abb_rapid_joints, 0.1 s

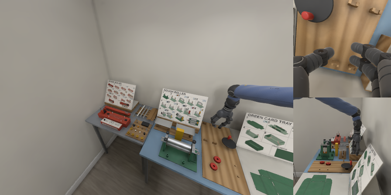R joints 100 28 -125 71 -63 18 30, 937 -302 133, -1 1 -100, -24 97 1, 32, tips 0 -28 177, 15 27 178, -15 27 178. Torso joints 793. Base. Camera 140 30 828, 75 35 -56, 42 -91 -1
MoveAbsJ [99.7,28.5,-125.2,70.8,-63.5,18.1,30.2], vmax, fine, tool0;
g_MoveTo 32.3;
Set_thumb [0.0,-27.9,176.9];
Set_index [15.2,27.1,177.6];
Set_middle [-15.2,26.8,177.9];
Set_torso [793.3];
Set_base [0.0,0.0,0.0];

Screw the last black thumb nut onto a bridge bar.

MoveAbsJ [97.4,25.8,-126.1,60.9,-63.5,21.1,11.9], vmax, fine, tool0;
g_MoveTo 32.1;
Set_thumb [0.0,-27.9,177.0];
Set_index [15.2,26.9,177.6];
Set_middle [-15.2,26.7,178.0];
Set_torso [790.2];
